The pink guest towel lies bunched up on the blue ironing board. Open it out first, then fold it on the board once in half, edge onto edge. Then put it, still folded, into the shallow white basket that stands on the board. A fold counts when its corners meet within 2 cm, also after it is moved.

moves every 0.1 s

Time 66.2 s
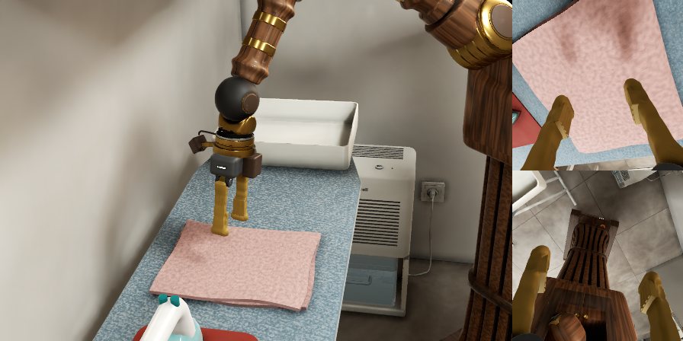C529 R595599637500600500585500553100e669546655 L479663499491598485538518591059e526553534

L521515524509484494500
L518519519506490496500
L513520515505493498500
L508514509
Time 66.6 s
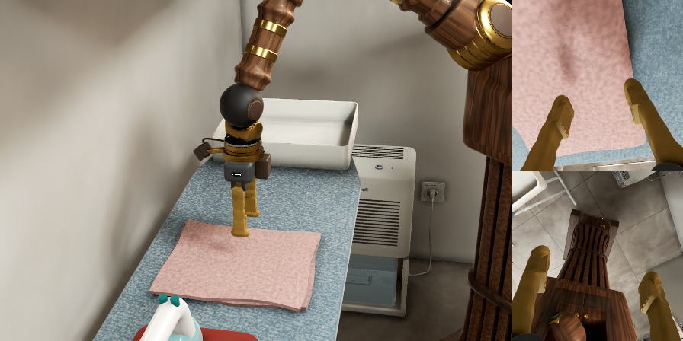C529 R595599637500600500585500553100e669546655 L485670507498600493524507597059e524555536

hold
hold
hold
hold
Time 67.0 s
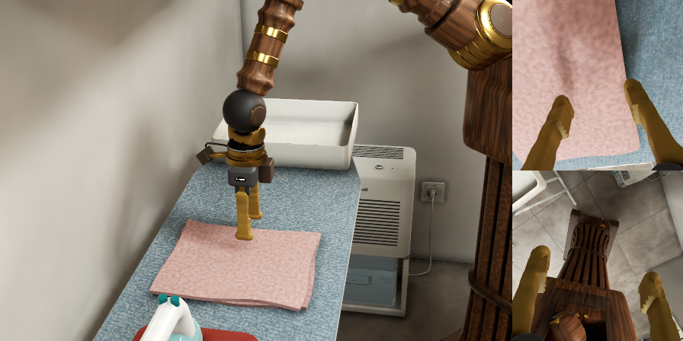C529 R595599637500600500585500553100e669546655 L486672508499600494522506597059e524556535

L501504500499500501503
L502510503498500501500
L502512504
L501511503498500500500
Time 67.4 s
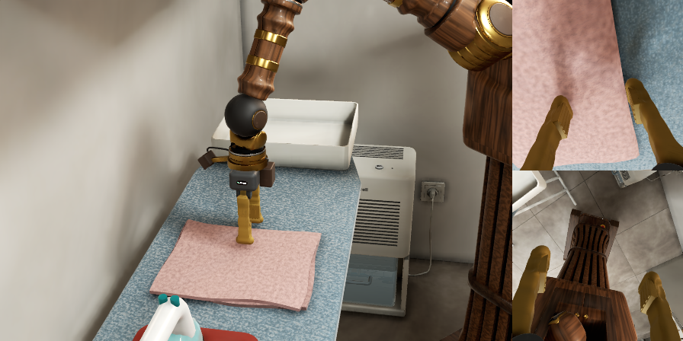C529 R595599637500600500585500553100e669546655 L486675510498600492522508597062e523557536

L501508500
L501506499
hold
hold
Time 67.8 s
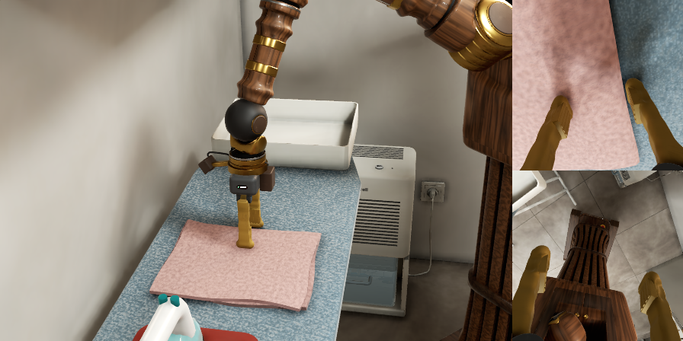C529 R595599637500600500585500553100e669546655 L486677510498600491522509597062e522559537

hold
L501501499502499500500
L501502499503499500492
L500501497
L500501495501500500484
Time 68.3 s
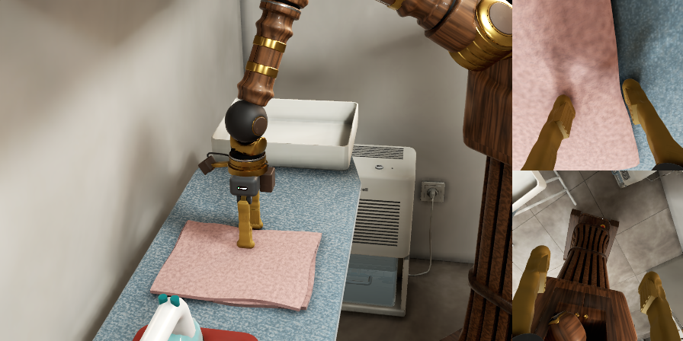C529 R595599637500600500585500553100e669546655 L486677510498600493521507597055e522559535

R500500498 L500501494500500500500
L499501492499500501490
L499501491499500501490
L499501490499500501490
